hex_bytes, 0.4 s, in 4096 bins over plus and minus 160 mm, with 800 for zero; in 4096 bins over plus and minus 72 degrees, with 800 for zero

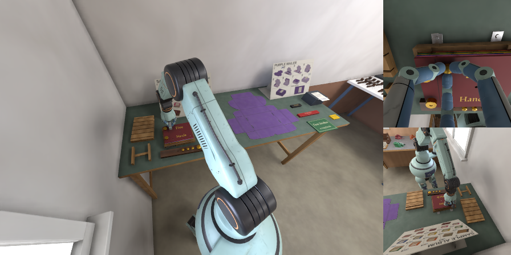R -147 664 580, 0 100 0, 95 -1 -31, 10, tips 0 -12 145, 11 6 145, -12 7 146. Base. Head -43 50. Camera 731, 0 76 65, 100 0 0

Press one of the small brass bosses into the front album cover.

7FE8057E2800800800FFF8007CF82484582482C7B381D824800800800800800
